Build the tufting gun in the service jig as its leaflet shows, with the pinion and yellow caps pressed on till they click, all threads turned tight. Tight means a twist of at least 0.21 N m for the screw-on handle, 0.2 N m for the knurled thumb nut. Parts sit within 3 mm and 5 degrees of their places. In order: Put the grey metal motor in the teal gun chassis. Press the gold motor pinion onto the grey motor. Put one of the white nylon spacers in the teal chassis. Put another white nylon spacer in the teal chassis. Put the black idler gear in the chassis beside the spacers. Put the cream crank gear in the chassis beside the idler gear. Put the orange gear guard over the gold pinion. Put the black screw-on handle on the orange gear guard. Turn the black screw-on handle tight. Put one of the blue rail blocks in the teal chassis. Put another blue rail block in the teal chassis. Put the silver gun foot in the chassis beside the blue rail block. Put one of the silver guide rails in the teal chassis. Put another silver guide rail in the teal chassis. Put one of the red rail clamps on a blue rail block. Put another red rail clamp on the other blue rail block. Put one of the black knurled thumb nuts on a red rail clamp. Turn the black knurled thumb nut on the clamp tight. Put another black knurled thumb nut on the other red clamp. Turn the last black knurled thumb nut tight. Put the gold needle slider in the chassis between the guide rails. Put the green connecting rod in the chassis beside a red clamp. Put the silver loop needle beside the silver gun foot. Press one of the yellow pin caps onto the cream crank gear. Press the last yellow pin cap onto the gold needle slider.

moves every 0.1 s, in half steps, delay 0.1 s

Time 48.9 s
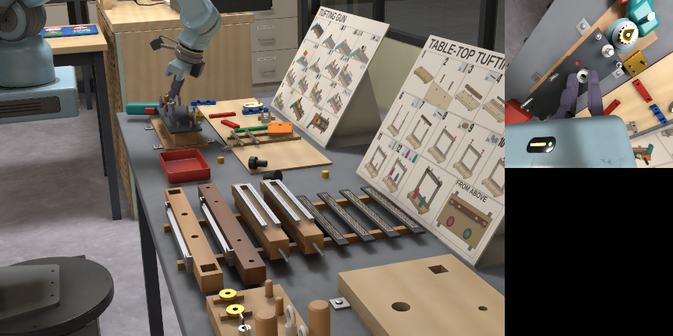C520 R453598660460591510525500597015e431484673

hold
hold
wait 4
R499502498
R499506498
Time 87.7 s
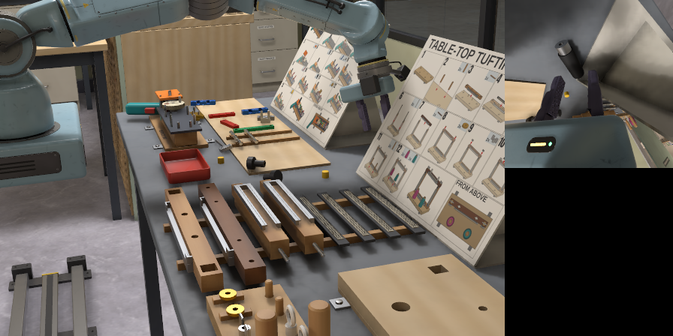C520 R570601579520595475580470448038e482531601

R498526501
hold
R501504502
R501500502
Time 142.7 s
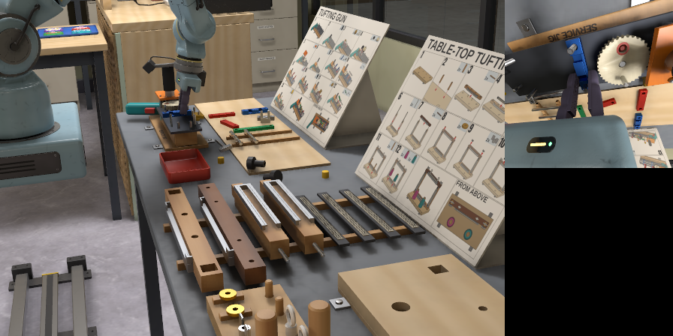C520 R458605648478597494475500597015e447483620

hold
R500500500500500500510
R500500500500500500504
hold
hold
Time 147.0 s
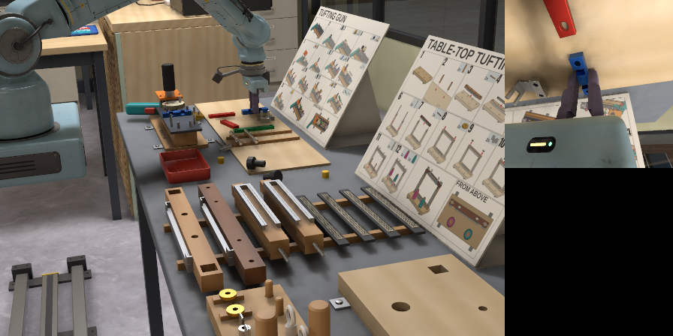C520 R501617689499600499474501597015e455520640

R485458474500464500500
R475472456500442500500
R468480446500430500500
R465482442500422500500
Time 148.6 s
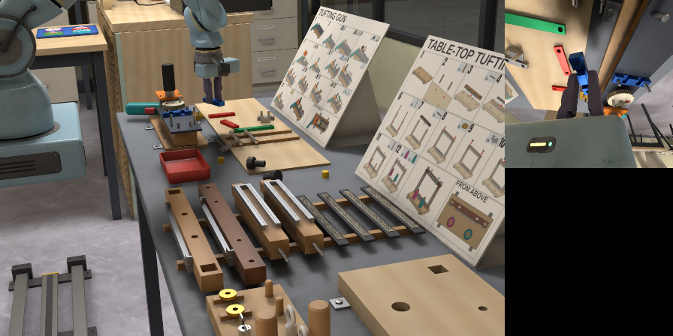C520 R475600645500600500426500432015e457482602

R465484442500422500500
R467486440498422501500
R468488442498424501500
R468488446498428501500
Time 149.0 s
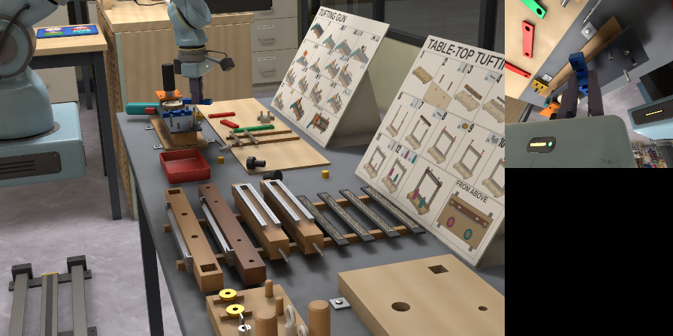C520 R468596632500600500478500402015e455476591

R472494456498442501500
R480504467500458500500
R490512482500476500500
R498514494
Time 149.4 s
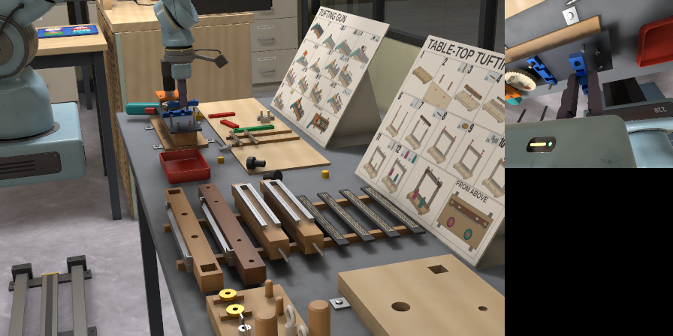C520 R462595622500600499523499403015e453473583

R500510500498498501500
R500504500
hold
hold
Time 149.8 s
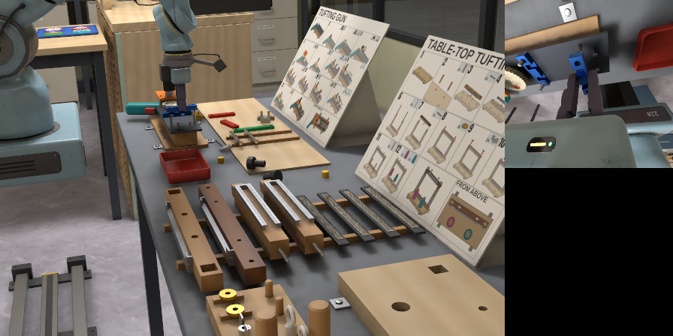C520 R462597621500600499527499404015e454474584

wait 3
R500502500502500499500
R501504502
R501506502503500501500
R501510502
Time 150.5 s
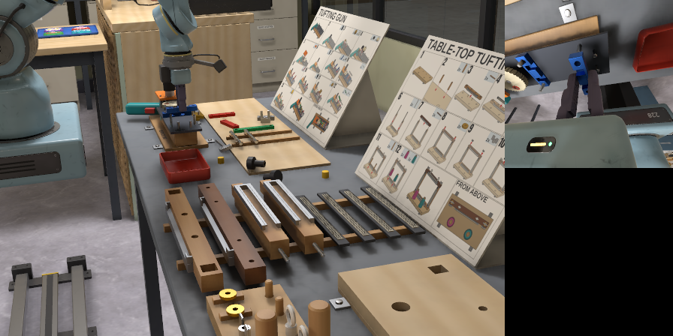C520 R462598621500600499527499404015e454474585

R500512500
R500512500e506508505
R499510498e506506505
R499510498e507506507
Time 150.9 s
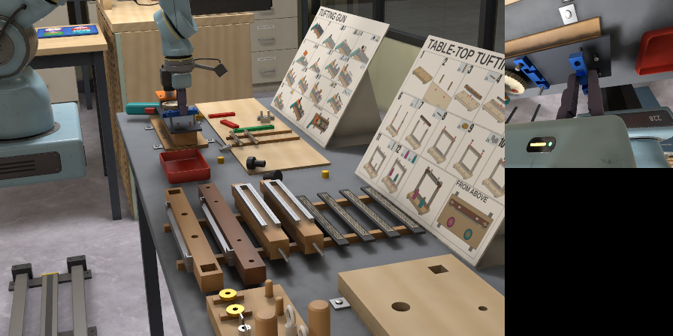C520 R462600622500600500527500404015e456476586

R500512500e506506508
R500512500e506508508
R500512500e504508509
R500510500e504506509
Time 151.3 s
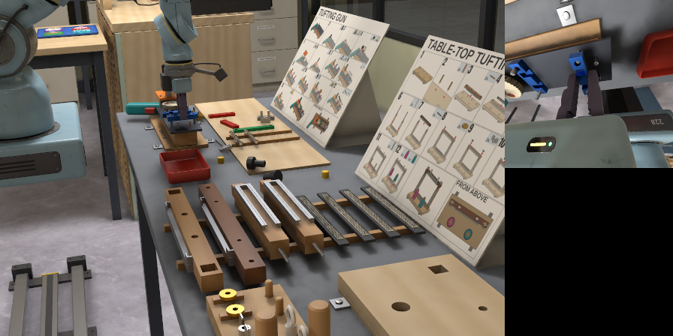C520 R462603621500600500526500404015e457477587

R500510500e504506509
R500510500e504506509
R500512500e504508509
R500512500e504508509
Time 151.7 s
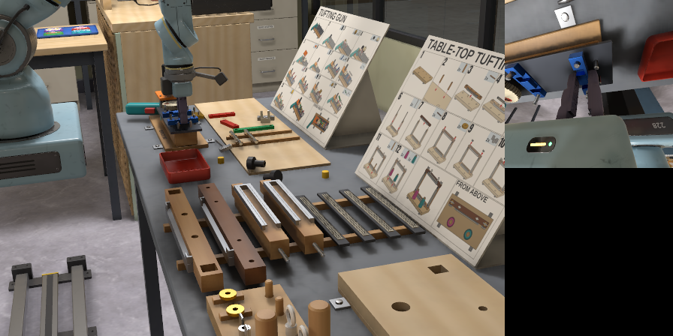C520 R462605621500600500527500404015e458479589

R500508500e503504508
R500500500
hold
hold
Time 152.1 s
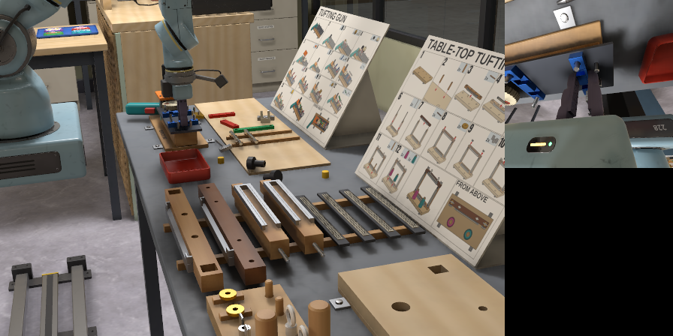C520 R462606621500600500527500404015e458479590

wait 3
R500500500500500500510
R500500500500500500505
hold
hold
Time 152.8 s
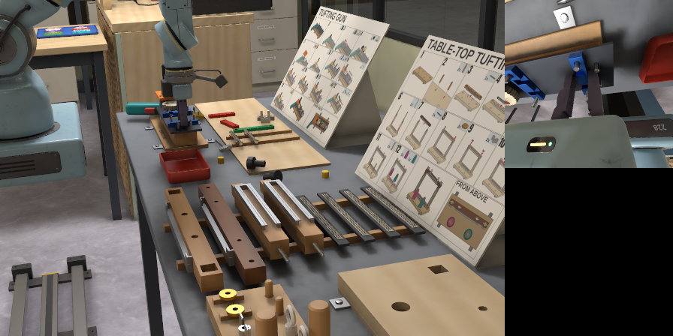C520 R462606621500600500527500404020e458479590

R500498500
R500482500
R503464501500504500532
R515462514501520497500
R530472533501538494500
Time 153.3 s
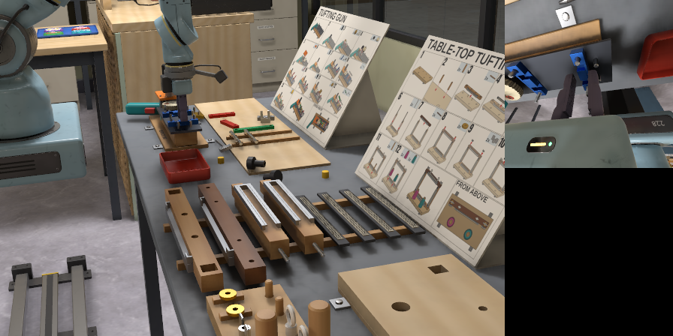C520 R462602621500600500525500403020e457477587

R542486551501554494500
R552496559500566493500
R556500561499572491500
R556500561497574492500
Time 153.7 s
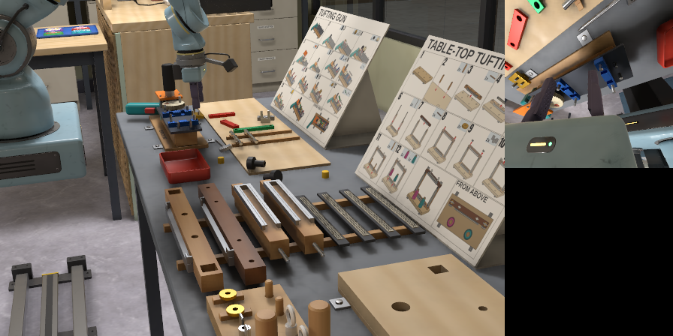C520 R471598631504600500487500401052e455477592

R555500559497572492500
R556500561495572493500
R554500562494572495500
R553500561494572495500
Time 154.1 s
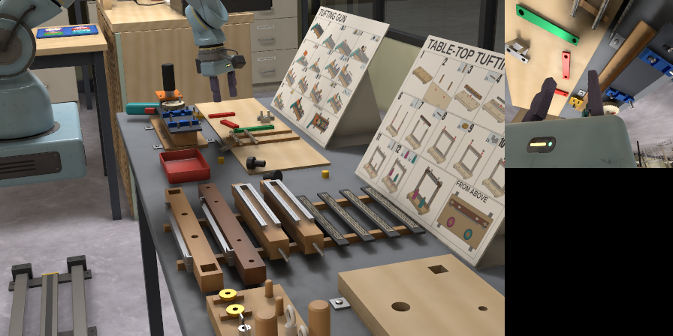C520 R483599644508599493437500423052e456482604

R553500561494574495500
R552500559492572496500
R551502557492570498500
R546508553492564498500
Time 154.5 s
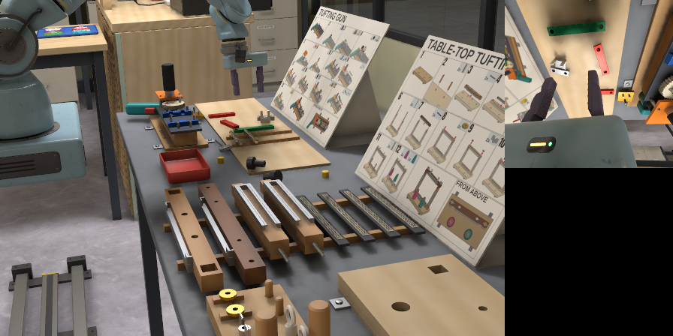C520 R495598658505599484405499468052e458492617

R534522540494548499500
R520536525497526499500
R510532510500512500500
R504522502
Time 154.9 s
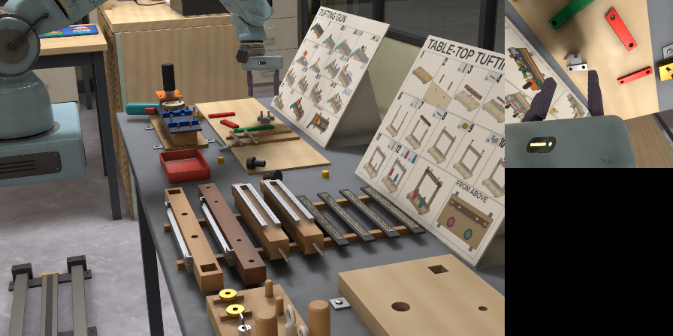C520 R502603667498598478400499504052e460506626

R500510500
R500504500
hold
hold
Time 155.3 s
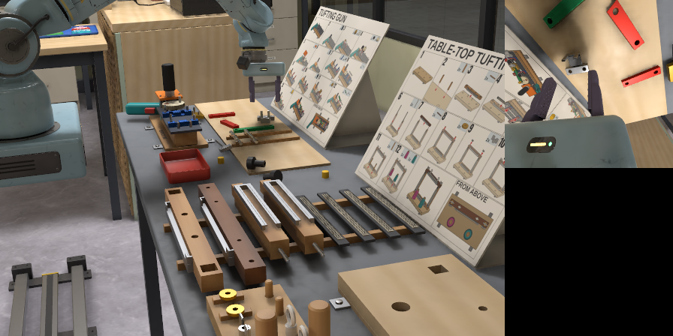C520 R502606667498598479400499506052e461508627

hold
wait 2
R502512506
R502524511499502498500
R501536509
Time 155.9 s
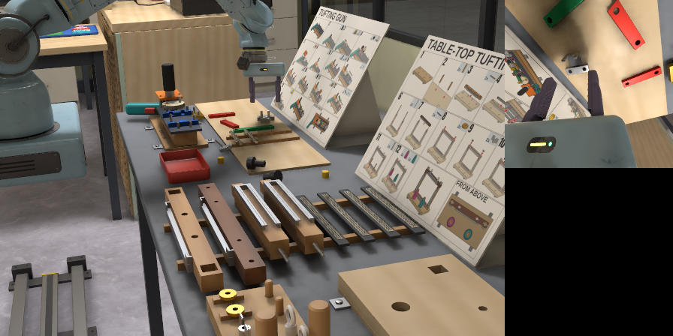C520 R503607667498598479400499506052e461509627

R501538504500500500500
R500538500
R503532501500500500484
R503518501
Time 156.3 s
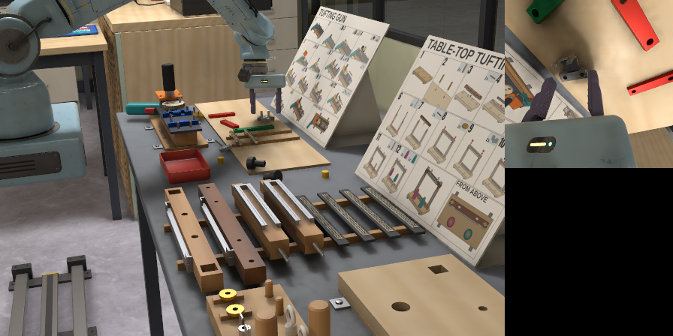C520 R503615669498598478400500507052e463515630

R504506499
hold
hold
R502502499
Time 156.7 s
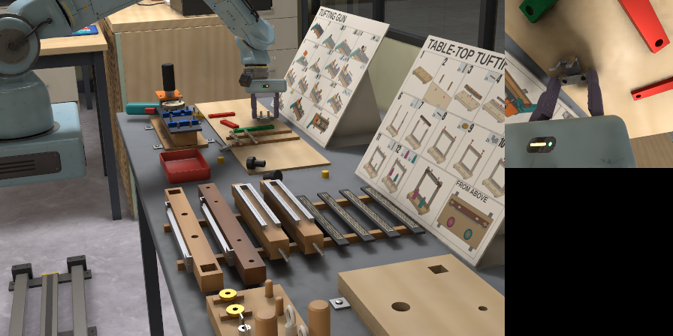C520 R503617669498598478400500506043e463517630

R502502499500500500490
hold
hold
hold
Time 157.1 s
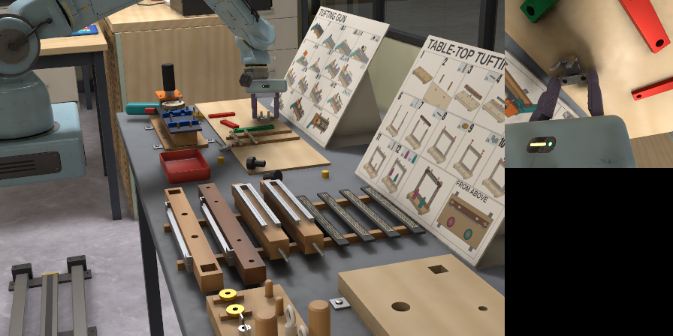C520 R503617669498598478400500506043e463517630

hold
R499476498
R493452493500498500500
R471440469500494500500
R449446443500490500500
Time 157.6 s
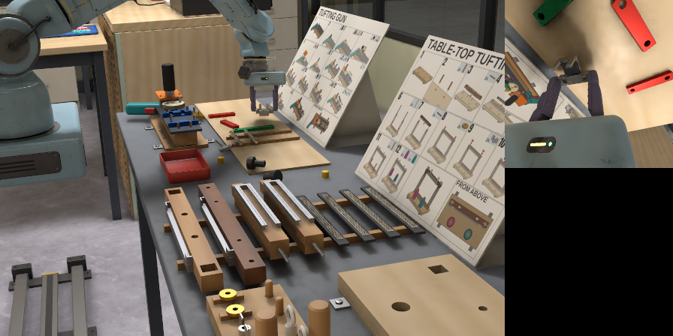C520 R502611667499598478400500505043e462513629

R432458425500486500500e477404448
R423472415500484500500
R418476408500484500500
R414474406500482500500
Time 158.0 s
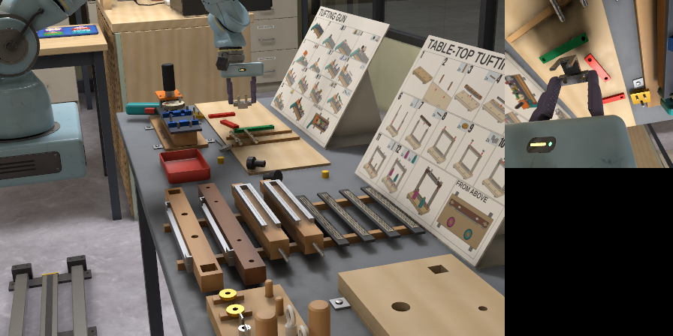C520 R487602650501598479400500495043e457493619

R415476408498482501500
R416478405498482501500
R418478408498484501500
R421480413498484501500
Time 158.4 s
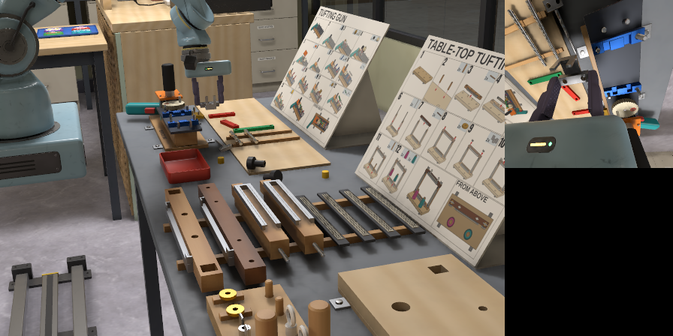C520 R469597629504598479402500481043e447476609

R441502434500488500500
R464524457500492500500
R484530480
R493522493
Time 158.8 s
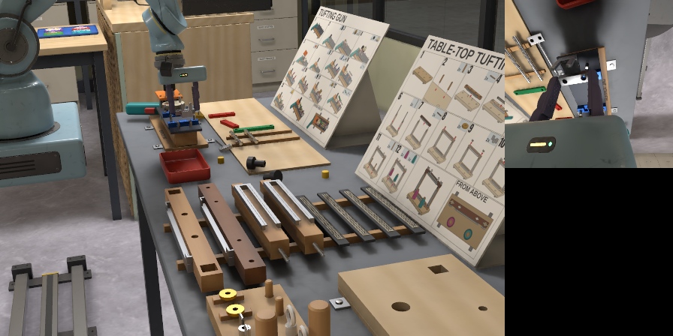C520 R458599617505598479404500473043e440470607

R499512498
hold
hold
hold
hold
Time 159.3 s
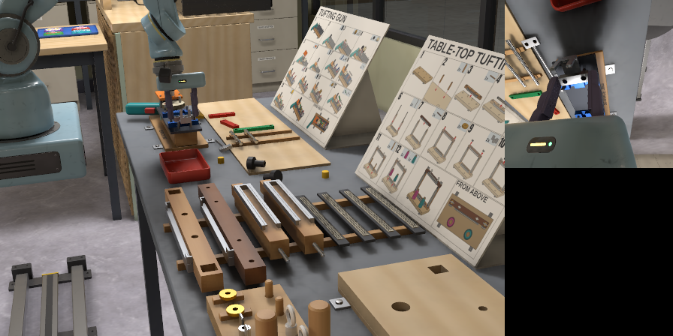C520 R457601616505598479404500474043e441472610

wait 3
R501502502
R501506502501500502500
R500510500
R500512500
R498510501
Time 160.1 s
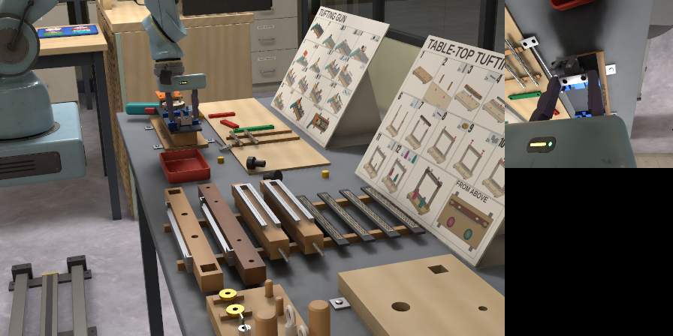C520 R457602616505598480404499474043e442473610

R500510500
R500512500
R500512500
R500510500
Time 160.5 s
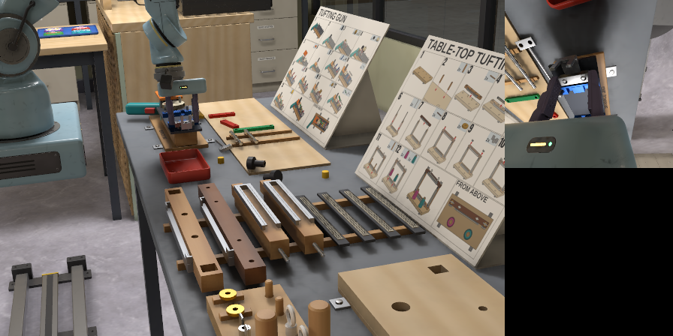C520 R457605616505598480404499473043e443475613

R500506500
hold
hold
R500500500500500500500
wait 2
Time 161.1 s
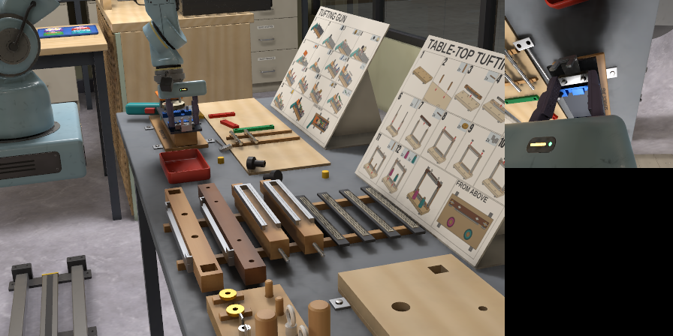C520 R457606616505598479404499474043e443476614

hold
R500500500500500500510
R500500500500500500504
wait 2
R500492500
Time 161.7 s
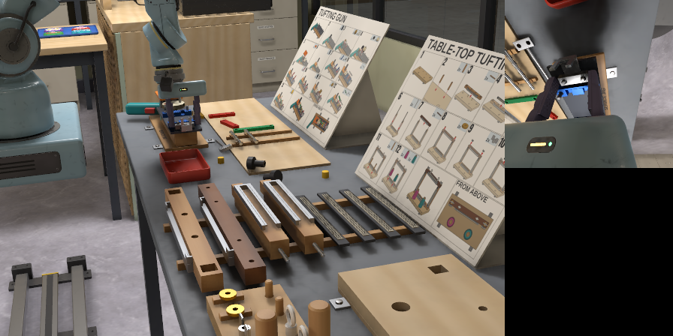C520 R457606616505598479404499474047e443476614

R500472500
R506454498501500502472
R529450497508500502500
R560462496518500505500
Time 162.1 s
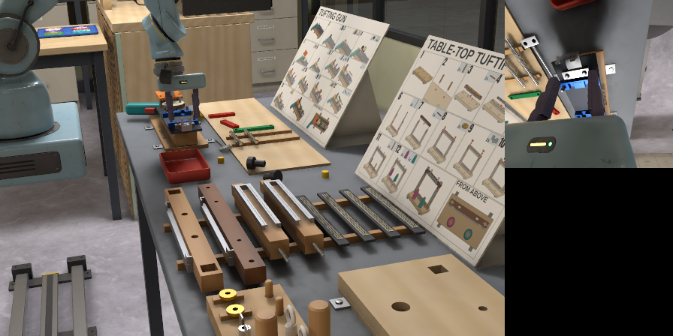C520 R458600616505598480404499473041e442472608

R593494495527500508500e555512414
R619522494533500509500e577540418
R626534494536500510500e587558412
R618532492534500508500e581566409
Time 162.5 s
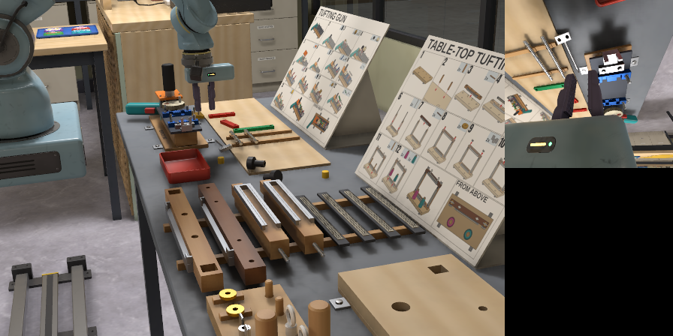C520 R476598616500600498404499473019e452473590

R590530494528500505500e564562423
R561528497519502504500
R530526499
R510520500503500501500
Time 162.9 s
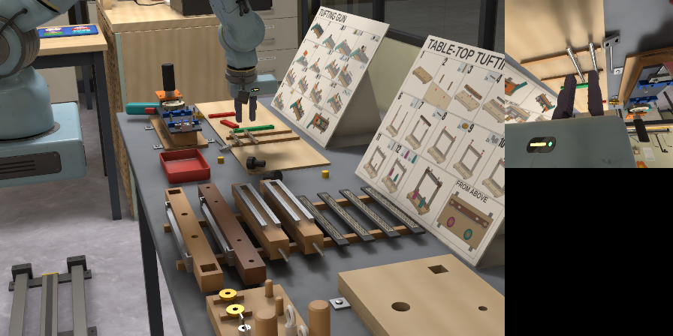C520 R496604615494598518404499474019e466486574

hold
hold
hold
hold
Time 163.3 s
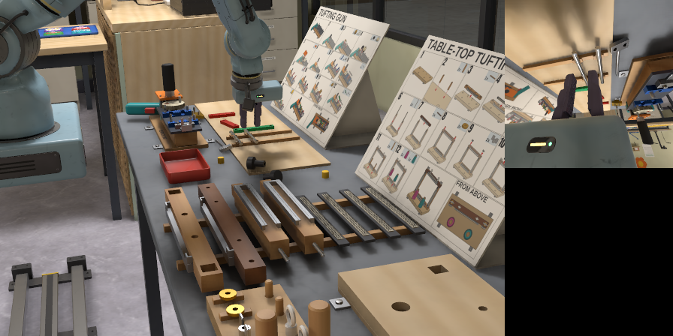C520 R497607615494598519404499473019e468488573

hold
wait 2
R505516518
R509534535501500502500
R507544532
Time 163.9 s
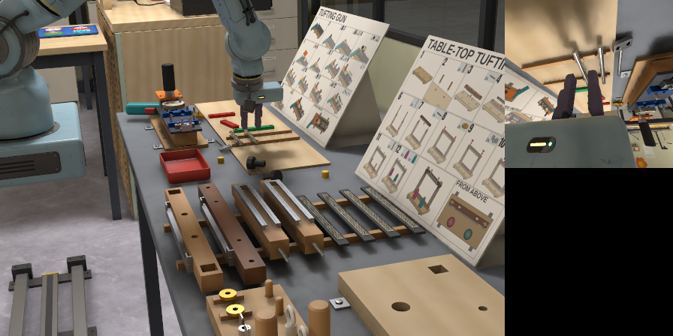C520 R498609617494598519404499474019e469489574

R503540512500500500481
R503524505
R507510503
hold
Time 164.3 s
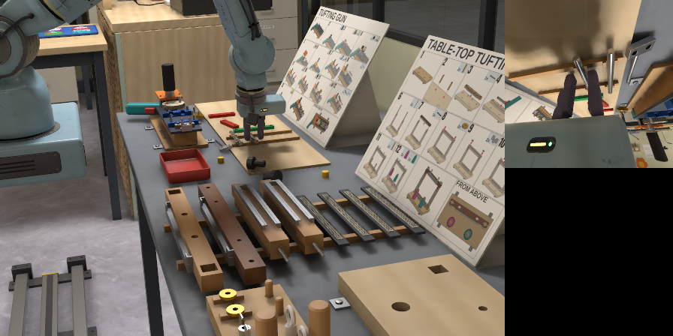C520 R499616621493598519404499473019e473496578

hold
hold
hold
hold
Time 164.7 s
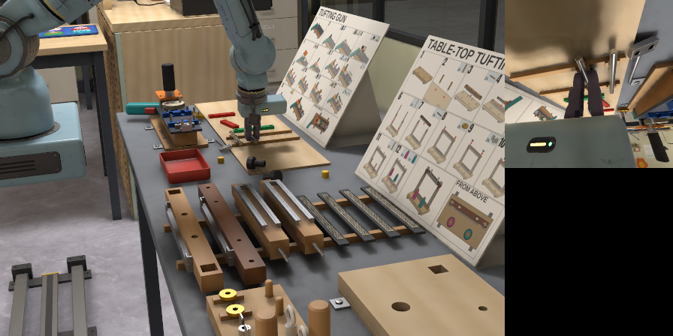C520 R499616621493598519404499473007e473497578

hold
R498474501
R494448502
R476428507
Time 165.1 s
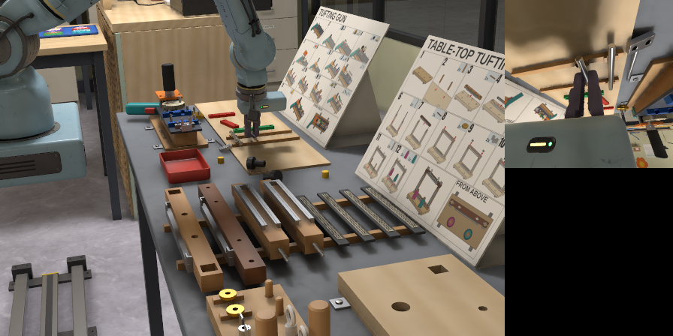C520 R499612621493598519404499473006e472495578

R450424515
R416446526
R392478533
R384496536
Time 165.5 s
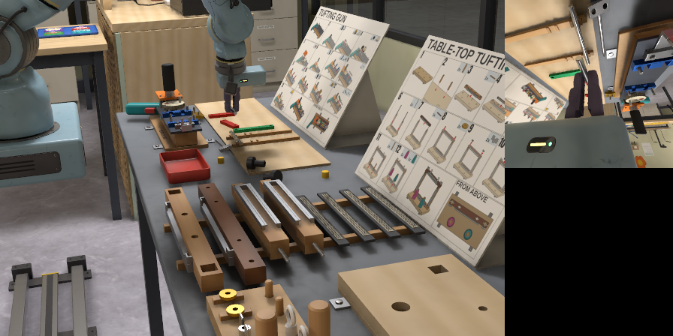C520 R489600624494598519404499474006e462482579

R390500534500500500500
R412506526
R442512518
R470516509
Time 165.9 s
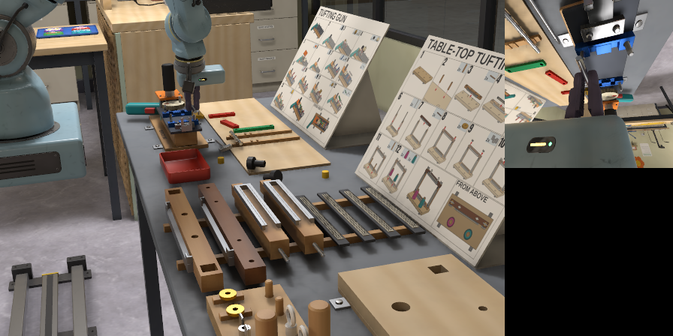C520 R464600631494598519404499474006e454475590

R488516503
hold
hold
R500500500
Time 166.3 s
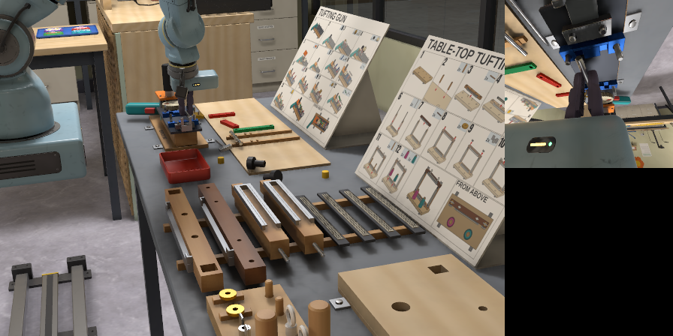C520 R461603632494598519404499474006e454476594

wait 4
R500502500
R500504500500498500500
R500508500
R500510500
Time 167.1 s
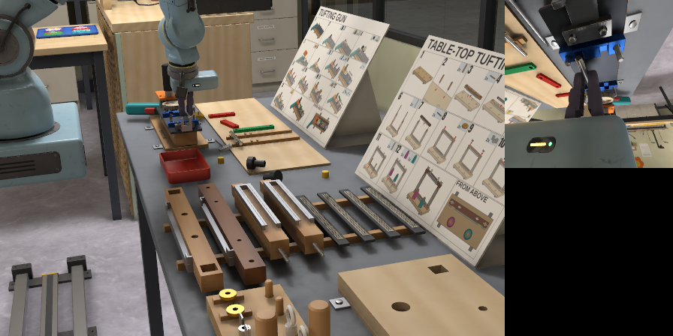C520 R461603632494598519404499473006e454477594

R500510500
R500510500
R500512500
R500510500
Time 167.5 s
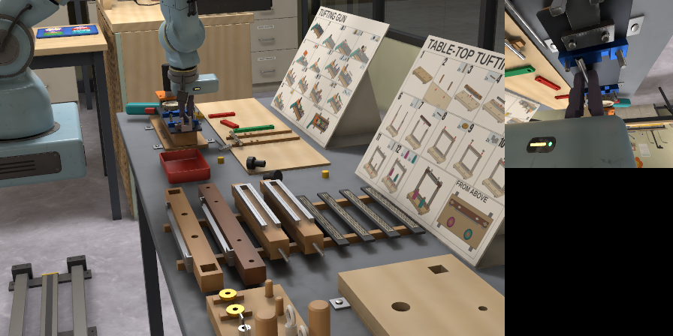C520 R461605632494598519404499473006e456478595

hold
hold
R501504497501500502510
R501504497500500500505
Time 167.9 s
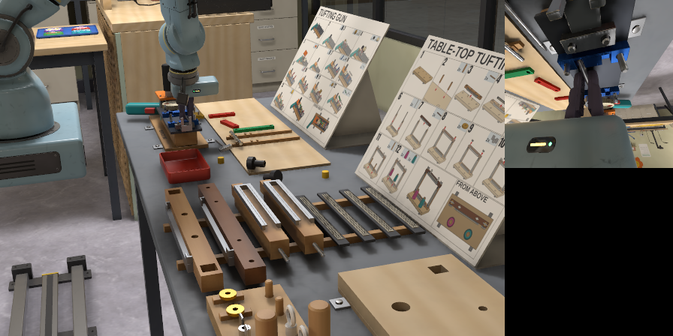C520 R461606632494598519404499473006e456479596

R500504500500500500500
hold
R500494500
R500476500
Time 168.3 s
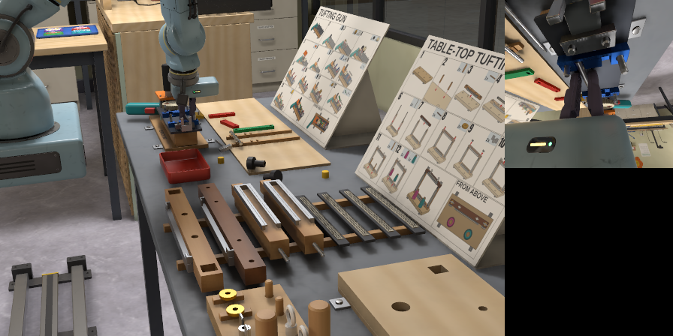C520 R461606631493598520404499473011e457479596

R507462495496500498507
R524462486482500495500
R546474476466500492500
R571486466451500488500e462498579
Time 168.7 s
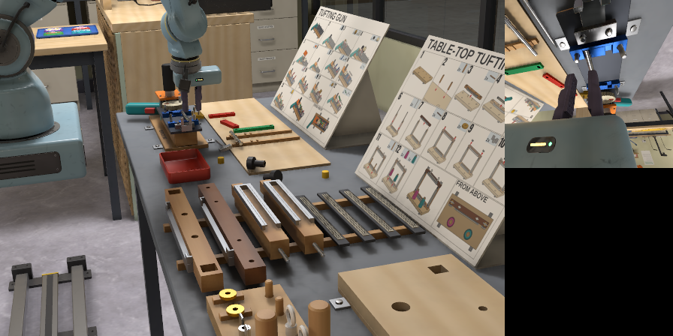C520 R464600630495599514404499473018e451474595

R586498459443500483500e477520591
R586508456442502482500
R576516463447502486500
R547528477467500491500
